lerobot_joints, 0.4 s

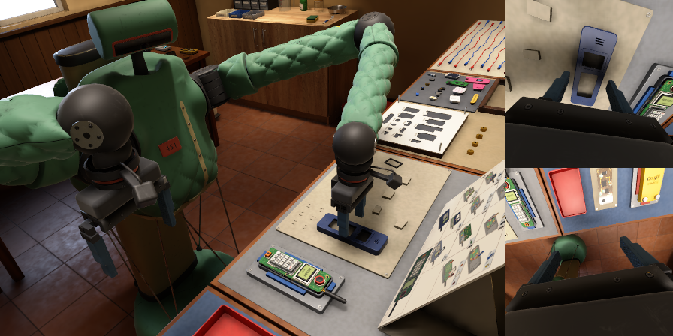R joints -1 117 21 123 -57 91 -142, 529 -438 260, 0 0 -100, 0 -100 0, 110. L joints 109 27 -105 108 -76 80 -107, 698 -17 44, 0 0 -100, -7 -100 0, 68. Torso joints 493. Camera 954 -671 659, -53 65 -54, 81 57 -11
{"right_j1.pos": -0.9, "right_j2.pos": 116.8, "right_j3.pos": 21.4, "right_j4.pos": 122.6, "right_j5.pos": -57.0, "right_j6.pos": 91.0, "right_j7.pos": -141.8, "right_grip.pos": 100, "left_j1.pos": 108.7, "left_j2.pos": 27.2, "left_j3.pos": -104.6, "left_j4.pos": 107.8, "left_j5.pos": -76.4, "left_j6.pos": 79.5, "left_j7.pos": -106.8, "left_grip.pos": 62, "t1.pos": 492.8}

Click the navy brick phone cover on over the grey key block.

{"right_j1.pos": -0.8, "right_j2.pos": 116.7, "right_j3.pos": 21.4, "right_j4.pos": 122.6, "right_j5.pos": -57.0, "right_j6.pos": 91.0, "right_j7.pos": -141.8, "right_grip.pos": 100, "left_j1.pos": 107.0, "left_j2.pos": 27.0, "left_j3.pos": -105.5, "left_j4.pos": 108.1, "left_j5.pos": -78.4, "left_j6.pos": 78.3, "left_j7.pos": -106.2, "left_grip.pos": 62, "t1.pos": 492.9}
